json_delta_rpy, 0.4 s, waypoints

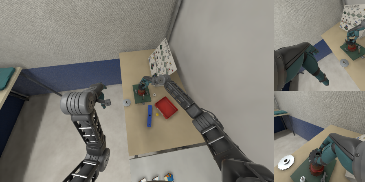R 623 -120 144, -15 45 -88, 95 32 0, 11, tips 15 27 124, 16 62 125, 6 43 67, -10 40 58. L 451 140 380, 0 0 -100, -100 0 0, 96, tips 15 12 123, 21 -106 124, 4 -106 125, -13 -107 122. Base. Head -9 63. Camera 223 -9 848, 45 -7 -89, -15 -99 0

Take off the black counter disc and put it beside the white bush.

{"right": {"position": {"x": -2.8, "y": -27.0, "z": 31.4}, "rotation": {"roll": 0.0, "pitch": 0.4, "yaw": -4.8}, "grip": 0.00, "thumb": {"thumb_x": 2.1, "thumb_y": 18.1, "thumb_z": -5.1}, "index": {"index_x": 2.5, "index_y": -16.3, "index_z": -6.0}, "middle": {"middle_x": 0.0, "middle_y": 0.0, "middle_z": -3.6}, "ring": {"ring_x": 0.0, "ring_y": 1.2, "ring_z": -2.4}}, "left": {"position": {"x": 0.0, "y": -0.8, "z": -0.2}}, "base": {"forward": 0.5, "left": 0.0, "turn_left": 0.0}, "head": {"pan": 0.0, "tilt": -0.1}}
